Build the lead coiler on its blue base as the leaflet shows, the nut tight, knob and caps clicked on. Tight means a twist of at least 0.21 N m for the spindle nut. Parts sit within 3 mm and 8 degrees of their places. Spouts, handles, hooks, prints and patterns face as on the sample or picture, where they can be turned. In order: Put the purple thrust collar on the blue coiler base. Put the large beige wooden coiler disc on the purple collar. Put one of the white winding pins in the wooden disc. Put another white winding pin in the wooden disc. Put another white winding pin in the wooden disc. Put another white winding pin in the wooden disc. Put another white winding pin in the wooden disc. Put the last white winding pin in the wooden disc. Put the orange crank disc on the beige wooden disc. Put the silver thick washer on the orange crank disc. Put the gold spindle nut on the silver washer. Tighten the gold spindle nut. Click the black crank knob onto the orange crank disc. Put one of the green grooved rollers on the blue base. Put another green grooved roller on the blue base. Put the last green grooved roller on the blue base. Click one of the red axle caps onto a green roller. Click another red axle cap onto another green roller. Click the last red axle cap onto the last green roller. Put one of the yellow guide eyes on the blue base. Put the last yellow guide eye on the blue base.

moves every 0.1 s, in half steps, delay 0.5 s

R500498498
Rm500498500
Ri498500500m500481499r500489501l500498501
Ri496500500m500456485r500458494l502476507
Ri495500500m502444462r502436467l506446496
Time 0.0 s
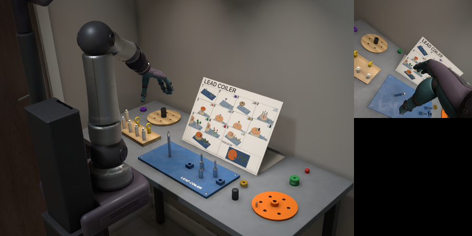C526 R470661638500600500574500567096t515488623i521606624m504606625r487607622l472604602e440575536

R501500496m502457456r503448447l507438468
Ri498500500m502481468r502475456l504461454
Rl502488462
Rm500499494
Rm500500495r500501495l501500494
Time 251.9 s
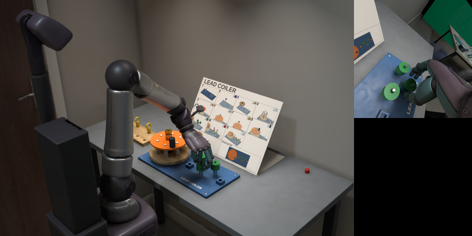C526 R513711589500600500567500426044t515518625i524576626m506576626r490541563l478540558e453607548

R584472501500452500500
R608476503500452500500i500501500
R625482502500452498500t500499500
R635486503500456498500
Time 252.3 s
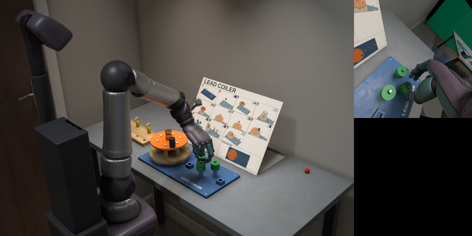C526 R517704589500600500579500439030t515525624i523569625m506570625r490540566l478539559e450606542

R641490502502460499500
R643492503502464499500
R645496503502466499500e584522526
R643498503500466498500
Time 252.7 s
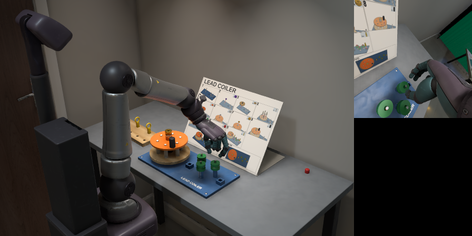C526 R534700590499600500593501463031t515524625i523570625m506570625r490540566l478539559e452606542

R643500503500466498500
R643504503500464498500
R643508504502462499500
R641514504502458500500
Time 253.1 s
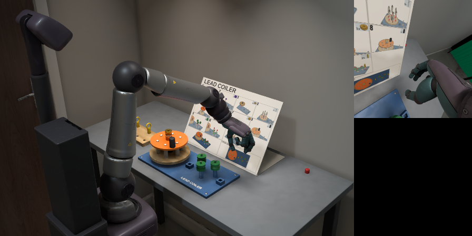C526 R558699591499600500599501484032t515524625i523570625m506570625r490540566l478539559e462609548

R638520506502456500500
R630526506502454500500
R618534505502452499500
R600540503502450499500
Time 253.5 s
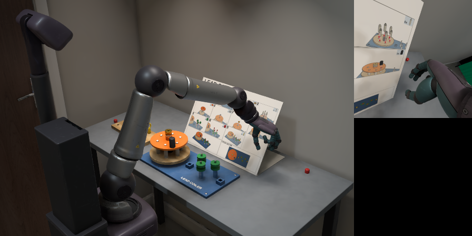C526 R582700592499600499600501505032t515524625i523570625m506570625r490540566l478539559e479615549

R584546501502450499500
R566552501502452500500
R551558502502452499500
R533558501502456499500
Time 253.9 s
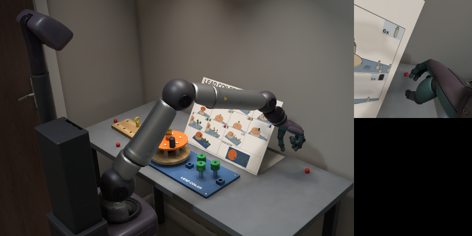C526 R601703593499600499596501528032t515524625i523570625m506570625r490540566l478539559e499627545

R519550498502464499500
R506534499502476499500
hold
R498506500500494500500
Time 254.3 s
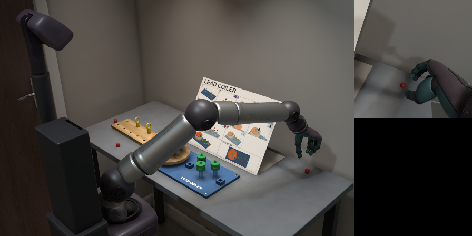C526 R614713594499600499583501556032t515524625i523570625m506570625r490540566l478539559e514642539

hold
hold
hold
hold
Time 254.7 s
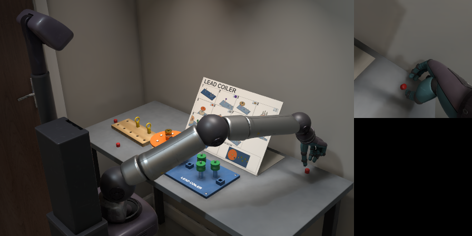C526 R616719594500600500575500567032t515524625i523570625m506570625r490540566l478539559e519650535

hold
R496498501
R495498503
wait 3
R496518499
